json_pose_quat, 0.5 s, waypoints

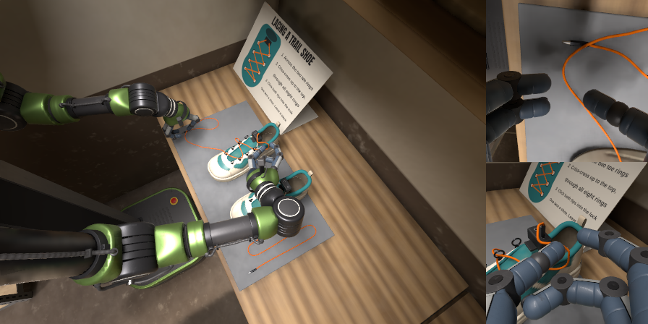R 571 -119 184, 59 76 -27, 81 -54 23, 0, tips 0 -11 146, 12 18 147, -12 -21 98. L 373 142 59, -1 -1 -100, 100 0 -1, 26, tips 0 22 129, 12 -21 131, -12 -21 131. Base. Camera 356 -367 800, 19 36 -91, 88 -47 0
{"right": {"position": [0.571, -0.119, 0.184], "rotation": [0.198, -0.667, -0.437, -0.570], "gripper": 0.000, "thumb": [0.000, -0.011, 0.146], "index": [0.012, 0.018, 0.147], "middle": [-0.012, -0.021, 0.098]}, "left": {"position": [0.373, 0.142, 0.059], "rotation": [0.002, -0.708, -0.707, 0.007], "gripper": 0.026, "thumb": [0.000, 0.022, 0.129], "index": [0.012, -0.021, 0.131], "middle": [-0.012, -0.021, 0.131]}, "base": [0.000, 0.000, 0.000]}

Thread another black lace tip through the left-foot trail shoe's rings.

{"right": {"position": [0.571, -0.119, 0.185], "middle": [-0.012, -0.022, 0.097]}, "left": {"position": [0.369, 0.140, 0.007], "rotation": [0.004, -0.705, -0.710, 0.007]}}
